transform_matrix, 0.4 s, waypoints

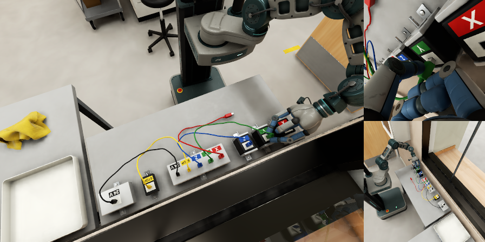R 588 48 92, 8 -69 -72, 99 11 0, 10, tips 0 -12 158, -17 0 122, 0 17 162, 23 0 93. Base. Camera 691 -316 717, -38 7 -92, 27 96 -4
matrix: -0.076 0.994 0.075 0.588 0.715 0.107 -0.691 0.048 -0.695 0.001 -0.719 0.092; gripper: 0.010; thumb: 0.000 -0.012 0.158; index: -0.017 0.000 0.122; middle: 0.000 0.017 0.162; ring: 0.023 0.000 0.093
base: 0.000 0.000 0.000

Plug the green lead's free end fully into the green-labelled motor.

matrix: -0.076 0.994 0.076 0.589 0.715 0.108 -0.690 0.047 -0.695 0.002 -0.719 0.092; gripper: 0.035; thumb: 0.000 -0.028 0.157; index: -0.024 0.000 0.107; middle: 0.000 0.028 0.161; ring: 0.023 0.000 0.098
